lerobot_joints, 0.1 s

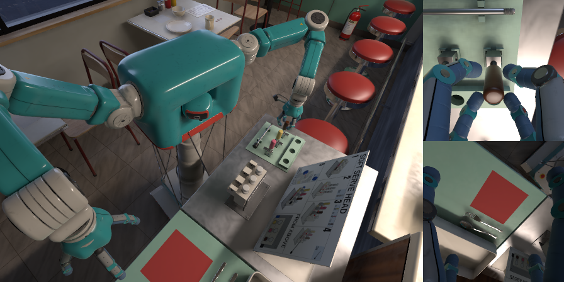R joints -7 136 8 97 -45 83 99, 359 -477 1199, 0 0 -100, 0 100 0, 126, tips 0 -73 123, 72 0 123, 0 72 123, -72 0 123. L joints 73 92 -88 138 -96 68 -151, 301 347 952, 0 0 -100, -84 54 0, 33, tips 0 22 124, 25 0 124, 0 -24 124, -25 0 123. Torso joints 491. Base. Camera 578 -403 1699, -44 43 -79, 66 75 4
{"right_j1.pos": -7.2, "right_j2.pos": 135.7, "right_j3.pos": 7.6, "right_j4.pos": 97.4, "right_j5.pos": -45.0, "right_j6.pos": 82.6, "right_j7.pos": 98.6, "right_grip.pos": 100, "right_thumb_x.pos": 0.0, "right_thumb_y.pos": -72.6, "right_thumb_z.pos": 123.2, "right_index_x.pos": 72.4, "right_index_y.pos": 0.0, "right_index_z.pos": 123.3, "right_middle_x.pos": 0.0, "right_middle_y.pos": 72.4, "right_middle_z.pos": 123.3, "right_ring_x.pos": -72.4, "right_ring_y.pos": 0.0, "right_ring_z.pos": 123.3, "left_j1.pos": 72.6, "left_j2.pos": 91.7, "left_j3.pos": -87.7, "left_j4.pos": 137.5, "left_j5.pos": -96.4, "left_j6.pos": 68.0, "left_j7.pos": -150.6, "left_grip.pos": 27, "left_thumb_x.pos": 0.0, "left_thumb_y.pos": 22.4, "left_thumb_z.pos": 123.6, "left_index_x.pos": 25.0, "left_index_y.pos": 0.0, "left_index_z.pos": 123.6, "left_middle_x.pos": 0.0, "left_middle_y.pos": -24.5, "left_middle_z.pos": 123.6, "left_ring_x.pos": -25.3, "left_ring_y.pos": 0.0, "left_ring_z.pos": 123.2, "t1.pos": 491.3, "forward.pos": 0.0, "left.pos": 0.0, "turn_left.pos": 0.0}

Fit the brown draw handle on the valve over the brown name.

{"right_j1.pos": -7.2, "right_j2.pos": 135.7, "right_j3.pos": 7.6, "right_j4.pos": 97.4, "right_j5.pos": -45.1, "right_j6.pos": 82.6, "right_j7.pos": 98.6, "right_grip.pos": 100, "right_thumb_x.pos": 0.0, "right_thumb_y.pos": -72.5, "right_thumb_z.pos": 123.2, "right_index_x.pos": 72.3, "right_index_y.pos": 0.0, "right_index_z.pos": 123.3, "right_middle_x.pos": 0.0, "right_middle_y.pos": 72.3, "right_middle_z.pos": 123.3, "right_ring_x.pos": -72.3, "right_ring_y.pos": 0.0, "right_ring_z.pos": 123.3, "left_j1.pos": 72.2, "left_j2.pos": 91.4, "left_j3.pos": -87.8, "left_j4.pos": 137.2, "left_j5.pos": -97.0, "left_j6.pos": 67.7, "left_j7.pos": -150.5, "left_grip.pos": 11, "left_thumb_x.pos": 0.0, "left_thumb_y.pos": 13.7, "left_thumb_z.pos": 123.5, "left_index_x.pos": 15.2, "left_index_y.pos": 0.0, "left_index_z.pos": 123.5, "left_middle_x.pos": 0.0, "left_middle_y.pos": -14.7, "left_middle_z.pos": 123.5, "left_ring_x.pos": -13.7, "left_ring_y.pos": 0.0, "left_ring_z.pos": 123.2, "t1.pos": 491.3, "forward.pos": 0.1, "left.pos": 0.0, "turn_left.pos": 0.0}
